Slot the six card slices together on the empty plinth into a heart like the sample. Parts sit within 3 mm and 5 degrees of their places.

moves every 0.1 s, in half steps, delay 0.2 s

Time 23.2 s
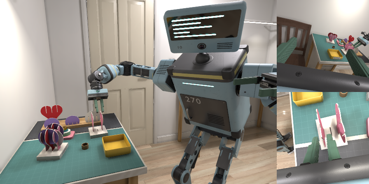C511 R450570476520582446406500465018e481518570 L582520374400506498497489599110e679581385

R444482517500538500500
R443490516498538501500
R441494517498538501500
R442494518498538501500
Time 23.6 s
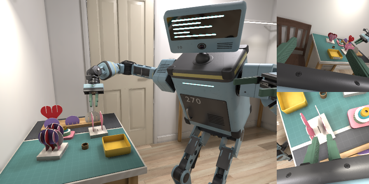C511 R439564480506582443401500489018e483517572 L582520374400506498497489599110e679581385

R444494517501538502500
R442494518501538502500
R442494518498538501500
R442494518498538501500
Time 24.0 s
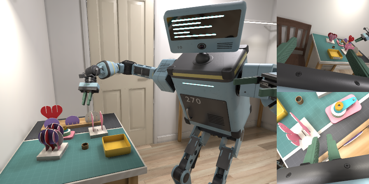C511 R426562484489582443401499517018e483517573 L582520374400506498497489599110e679581385

R444492517498538501500
R444492517501538502500e495496489
R443494520501538502500e492496486
R444494522498538501500e495488486
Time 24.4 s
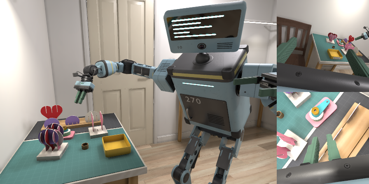C511 R415561487475581446409499541018e483515572 L582520374400506498497489599110e679581385

R444492522498538501500e495482482
R444492522501538502500e493480476
R446496521501538502500e491484472
R445494519498540501500
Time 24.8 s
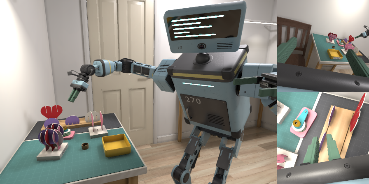C511 R402559492459580457427499568018e482513568 L582520374400506498497489599110e679581385

R444494522498540501500
R446496523500538500500
R447502522500536500500
R457514518501530502500
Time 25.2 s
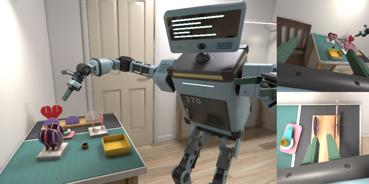C511 R390558497448580470449499586018e479509562 L582520374400506498497489599110e679581385

R472530512500520503500
R486530508498510501500
R493516505500504500500
hold
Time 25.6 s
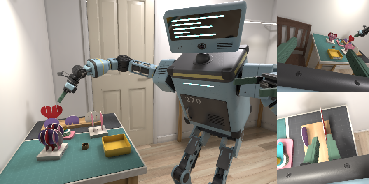C511 R382563500443580480467499594018e477508554 L582520374400506498497489599110e679581385

R502500499
hold
R500508500
R497524500
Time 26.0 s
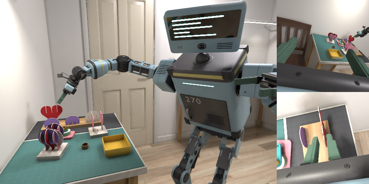C511 R381563500443580481467499595018e477508553 L582520374400506498497489599110e679581385

R494536499498502501500
R494538499
R497530500
R497512500
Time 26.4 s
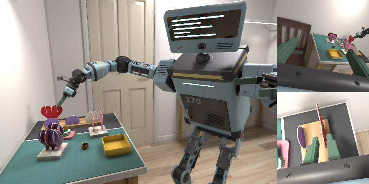C511 R381569500442579481468500595018e476510552 L582520374400506498497489599110e679581385

hold
hold
R500500500
R500500500500500500482
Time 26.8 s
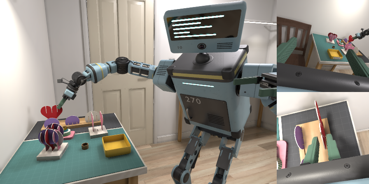C511 R380572500442579481468500595018e475511551 L582520374400506498497489599110e679581385

hold
hold
hold
R500492500
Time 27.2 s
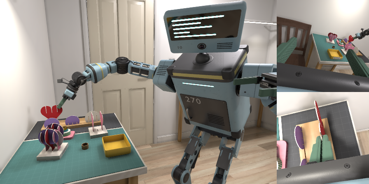C511 R380572500442579481468500595001e475511551 L582520374400506498497489599110e679581385

R500476500
R503452498500496500500
R511428495500490500500
R524420488500482500500e513480525
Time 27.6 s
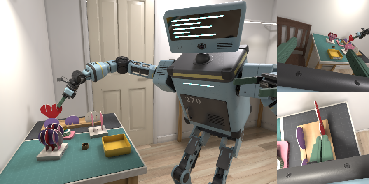C511 R380568500442579481468500595001e476510552 L582520374400506498497489599110e679581385

R536428482500474500500e514490534
R544444479500466500500
R548460478500464500500
R550472477500464500500
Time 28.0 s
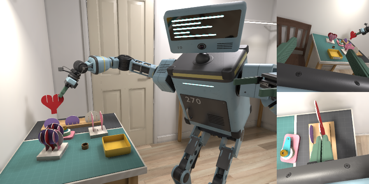C511 R386552497446579472453500588001e478507557 L582520374400506498497489599110e679581385

R549478476500462500500
R548480478500462497500
R548482478500464497500
R548482478500464500500
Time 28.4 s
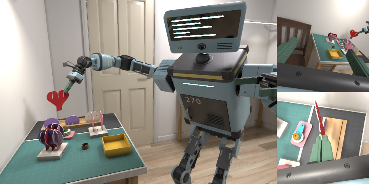C511 R397546492456579458431499572001e481507564 L582520374400506498497489599110e679581385

R551484479500464500500
R551482479499464498500
R550482480499464498500
R550482480500462500500
